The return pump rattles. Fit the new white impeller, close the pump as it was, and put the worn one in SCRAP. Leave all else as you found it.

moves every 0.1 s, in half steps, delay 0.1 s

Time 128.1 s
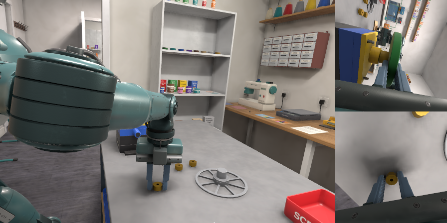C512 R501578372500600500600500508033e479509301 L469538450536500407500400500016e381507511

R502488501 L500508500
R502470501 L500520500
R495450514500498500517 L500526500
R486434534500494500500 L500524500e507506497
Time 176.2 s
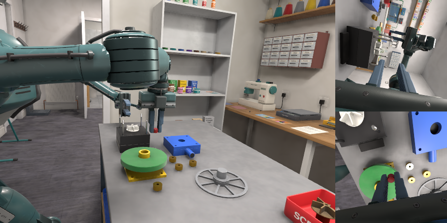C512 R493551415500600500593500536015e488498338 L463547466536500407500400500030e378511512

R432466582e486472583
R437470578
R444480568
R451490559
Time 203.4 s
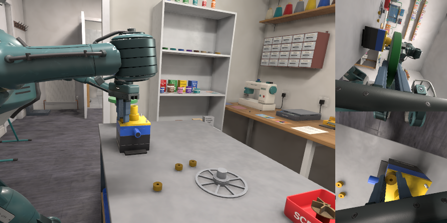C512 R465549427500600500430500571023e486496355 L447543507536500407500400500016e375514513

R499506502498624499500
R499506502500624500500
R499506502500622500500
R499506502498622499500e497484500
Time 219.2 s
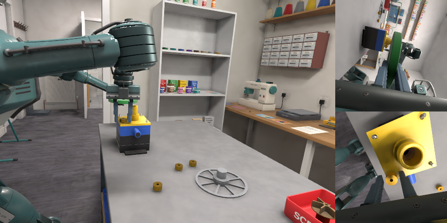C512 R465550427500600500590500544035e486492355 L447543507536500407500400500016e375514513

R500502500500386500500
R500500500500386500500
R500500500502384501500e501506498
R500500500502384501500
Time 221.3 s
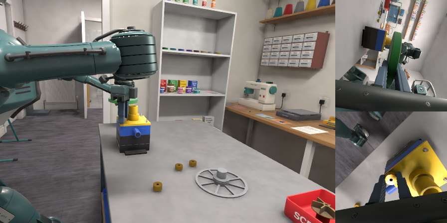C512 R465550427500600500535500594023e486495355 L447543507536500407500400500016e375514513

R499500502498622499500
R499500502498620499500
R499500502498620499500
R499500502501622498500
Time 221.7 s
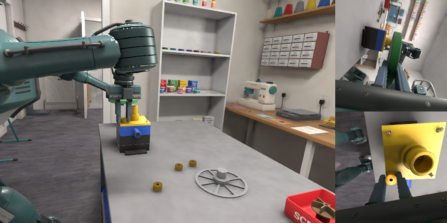C512 R465550427500600500591500542023e486492355 L447543507536500407500400500016e375514513

R499500502500622497500e495482504
R499500502498622499500
R499500502500622497500
R499500502500622497500
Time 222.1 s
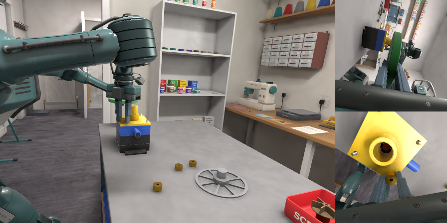C512 R465550427500600500589500455023e485489355 L447543507536500407500400500016e375514513

R499500502500622497500e493478503
R499500502500622497500
R499500502498620499500
R499500502498620499500
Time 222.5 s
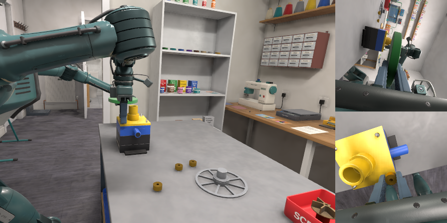C512 R465550427500600501520501402023e484485355 L447543507536500407500400500016e375514513

R500500500498596499500
R500500500498548499500
R500500500500516500500
hold
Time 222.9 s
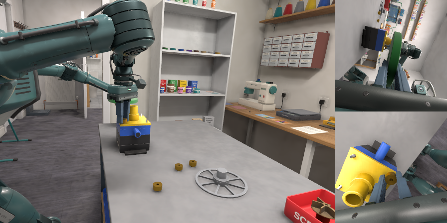C512 R465550427500600500459500409023e483483355 L447543507536500407500400500016e375514513

hold
R500500500500502500512
hold
hold
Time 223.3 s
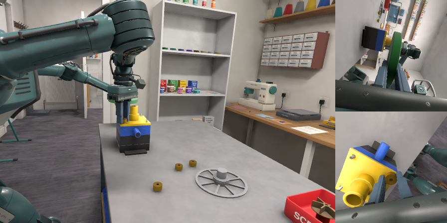C512 R465550427500600501457501410034e483483355 L447543507536500407500400500016e375514513

hold
R500490500
R500472500
R515464496500486500500
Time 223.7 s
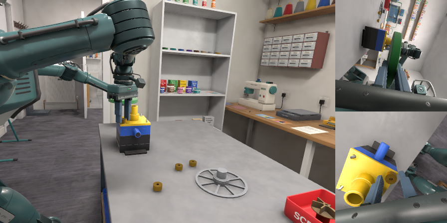C512 R465548427500600500457501410035e483482355 L447543507536500407500400500016e375514513

R542468488500460500500
R572486477499438502500
R595510469499424502500e514524459
R606528467500416500500
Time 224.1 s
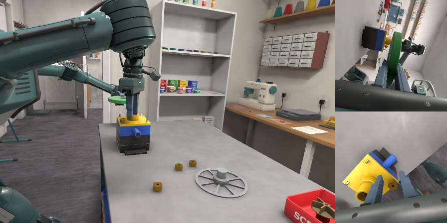C512 R479545423500600500496500400035e485484348 L447543507536500407500400500016e375514513

R609536467500414500500
R607540466500414500500
R607538466502414501500
R605536466500416500500
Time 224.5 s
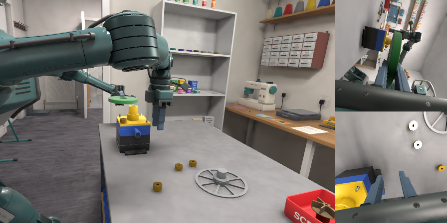C512 R502552415499600500556500417035e487493342 L447543507536500407500400500016e375514513

R598534469501422498500
R584532474501430498500
R574530479501438498500
R558532484500446500500
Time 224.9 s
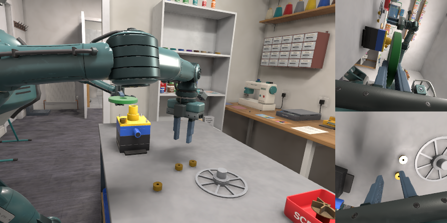C512 R521560409500600500590500456035e488499342 L447543507536500407500400500016e375514513

R541536487500456500500
R525532493501470498500
R511522498501486498500
R503512500
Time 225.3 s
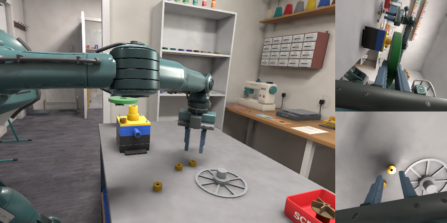C512 R528566407500600500597500477035e488503343 L447543507536500407500400500016e375514513

hold
hold
hold
R499514502
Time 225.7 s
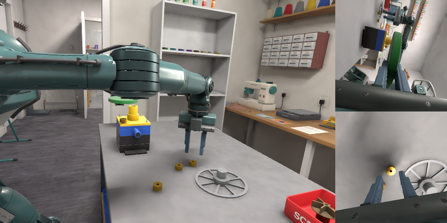C512 R528567407500600500597500478035e488503343 L447543507536500407500400500016e375514513

R499530502
R500542500
R500540500
R498532499
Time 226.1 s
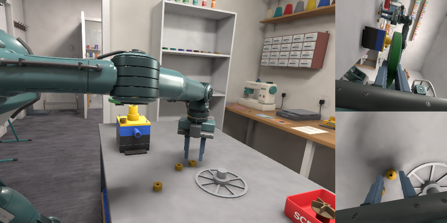C512 R528573407500600500597500478035e488506344 L447543507536500407500400500016e375514513

R500520500
R500510500
hold
hold
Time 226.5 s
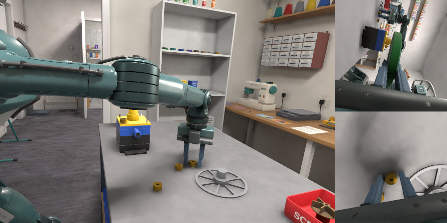C512 R527577407500600500597500478035e488508344 L447543507536500407500400500016e375514513

R500500500500500500465
hold
hold
hold
hold
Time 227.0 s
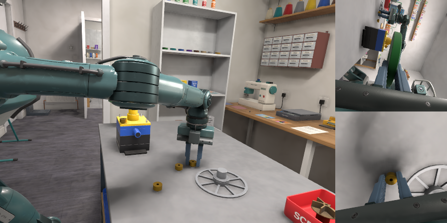C512 R528577407500600500597500478023e488508344 L447543507536500407500400500016e375514513

hold
R500492500
R499482502500494500500
R489464512500468500500e498474503
R476450524500438500500
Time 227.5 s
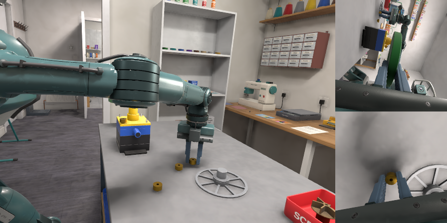C512 R527573408500600500599500487023e488506344 L447543507536500407500400500016e375514513

R458444539499416502500
R448446549499404502500
R442450555500400500500
R441452556502398501500
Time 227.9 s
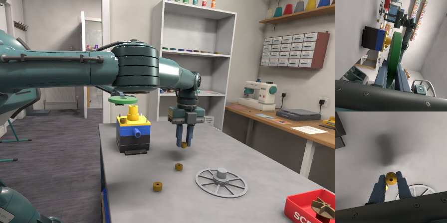C512 R518563417500600500590500544023e488502347 L447543507536500407500400500016e375514513

R441454556500398503500
R442452557500398503500
R441452556500400500500
R441454556500400500500
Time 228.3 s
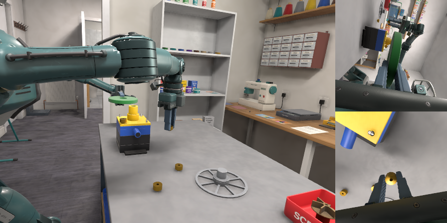C512 R505553429500600500534500594023e486498355 L447543507536500407500400500016e375514513

R441454556502398501500
R441454556500398503500
R442454555500400500500
R442454555500400500500
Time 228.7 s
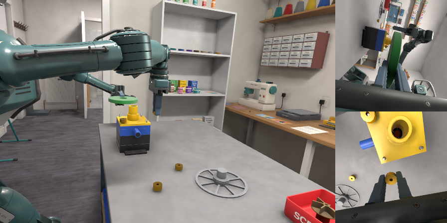C512 R492543441500600500461500592023e483494365 L447543507536500407500400500016e375514513

R446458552500406500500
R451468549502416501500
R458484542502430501500e475488539
R466500530500442500500
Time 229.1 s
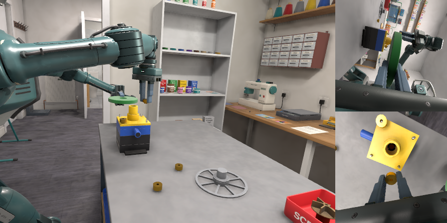C512 R481535452500600500412500548023e477491376 L447543507536500407500400500016e375514513

R481512516500466500500
R494520505
R500514500
R501506498500500500500
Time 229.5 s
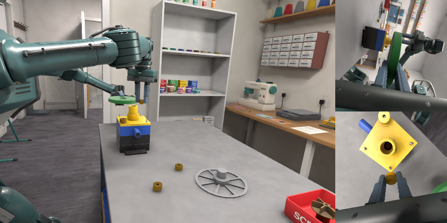C512 R477538455500600500404500529023e474491380 L447543507536500407500400500016e375514513

R500500500
hold
R500502500
R501516498
R501532498
R501538498
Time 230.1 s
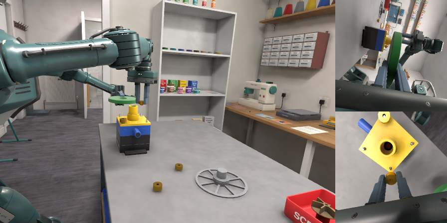C512 R477539455500600500404500529023e475492380 L447543507536500407500400500016e375514513

R500536500
R498530499
R498524499
R500518500
